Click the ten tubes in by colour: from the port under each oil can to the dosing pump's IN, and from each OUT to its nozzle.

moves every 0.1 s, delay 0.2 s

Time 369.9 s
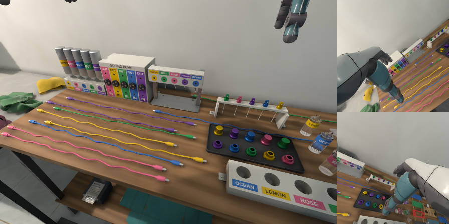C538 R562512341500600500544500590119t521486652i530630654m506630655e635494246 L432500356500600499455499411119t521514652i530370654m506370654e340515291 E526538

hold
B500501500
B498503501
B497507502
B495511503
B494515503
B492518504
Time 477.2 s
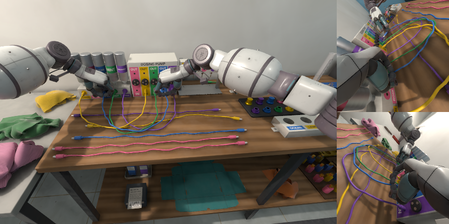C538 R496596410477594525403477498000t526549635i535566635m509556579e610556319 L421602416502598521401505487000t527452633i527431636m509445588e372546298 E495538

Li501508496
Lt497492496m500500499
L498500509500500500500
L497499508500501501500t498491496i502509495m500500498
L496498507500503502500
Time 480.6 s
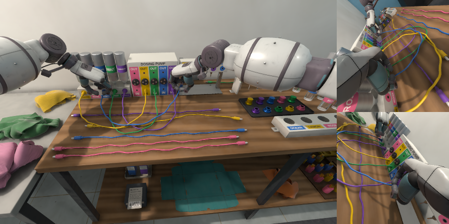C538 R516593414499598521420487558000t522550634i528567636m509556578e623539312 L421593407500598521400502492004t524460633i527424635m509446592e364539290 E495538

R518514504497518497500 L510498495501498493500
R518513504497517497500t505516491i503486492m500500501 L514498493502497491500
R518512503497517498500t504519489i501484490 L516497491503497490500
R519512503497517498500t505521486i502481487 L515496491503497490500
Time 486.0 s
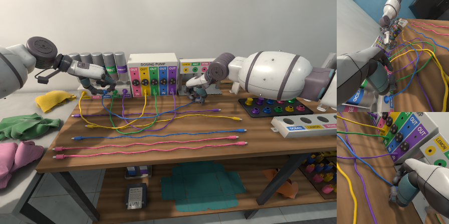C538 R535610418511599511433499574000t524543633i527573635m508554593e625544311 L432588400519594528404523486004t524460633i527424635m509446592e356545281 E495538

Ri500496501
Rt500503500i500496501
Rt500504500i500496501
Ri500496501
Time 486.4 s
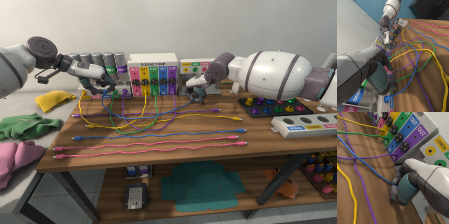C538 R535610418511599511433499574000t524546633i527569635m508554593e625544311 L432588400519594528404523486004t524460633i527424635m509446592e356545281 E495538

Rt500499500i501495500
Rt500501499i500499500
Rt501509495i501493496m500500498
Rt501507497i501496498m500500497
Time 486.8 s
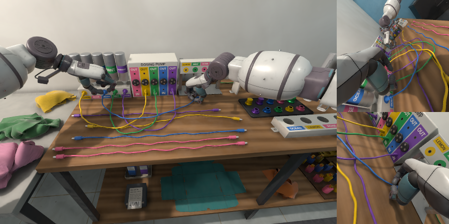C538 R535610418511599511433499574000t524545634i528567636m508554593e625544311 L432588400519594528404523486004t524460633i527424635m509446592e356545282 E495538

R502500499t500505498i500497499m500500497 L500499499
R502495499m500500498 L500498498
R501485500t500505497i500496498m500500498e501491500 L501496496
R499474500t501504498i501497499e501485500 L501495494
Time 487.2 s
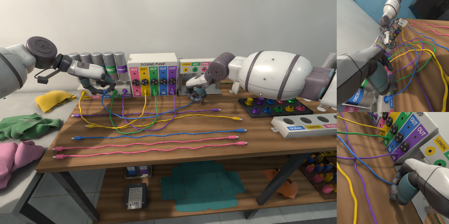C538 R535610417511599510433500574000t524547634i528567635m508554590e625544310 L432588400519594527404523486004t524460633i527424635m509446592e356544281 E495538

R495467496500498500500e501484500 L500494492
R489466490500494499500m500500499e500486500 L500493492
R481469483500489498500e499488501 L500494493
R475472479499485498500e496489503 L501495494
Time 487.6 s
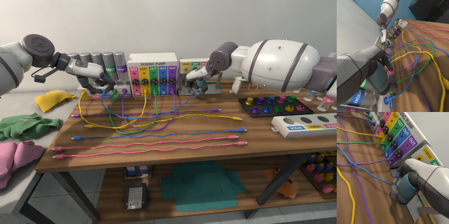C538 R534599417511599511431500573000t524547634i528567635m508554589e626539310 L432585397519594528404523486004t524460633i527424635m509446592e355544279 E495538

R472475476499483498500e496490503
R471474477499483498500
R471481479500483499500 L500502502
R471488484500483500500 L499502504
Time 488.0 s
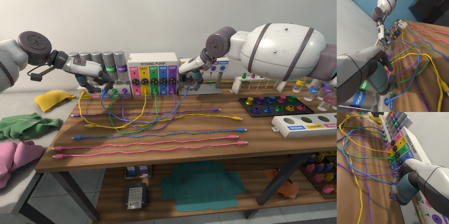C538 R522585406512598514416502554000t525547634i528567635m509554588e624532311 L432583395519594527404523486004t524460633i527424635m509446592e353542278 E495538

R472499492501483502500 L500505504
R473508499502483503500m500500501e486511509 L500505504
R474514503503483503500e485514509 L500505505
R473514504504483504500e483517510 L500503505
